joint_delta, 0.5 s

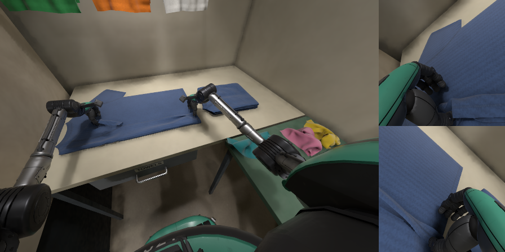R joints 39 29 -27 80 25 -64 20, 635 -251 866, 5 0 -100, 100 0 5, 46, tips 15 17 124, 21 77 125, 4 77 125, -12 78 122, -28 80 109. L joints 53 12 -16 50 16 -52 5, 725 251 870, 13 0 -99, -99 -1 -13, 46, tips 15 -16 125, 21 -78 125, 4 -78 125, -12 -78 122, -28 -80 109. Torso joints 290. Base. Head -20 43. Camera 112 -28 1345, 63 -25 -73, -34 -94 3

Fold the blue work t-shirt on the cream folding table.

R511491496481495508497501t500500500i500500500m500500500r500500500l500500500 L496497501494491552504501t500500500i500500500m500500500r500500500l500500500
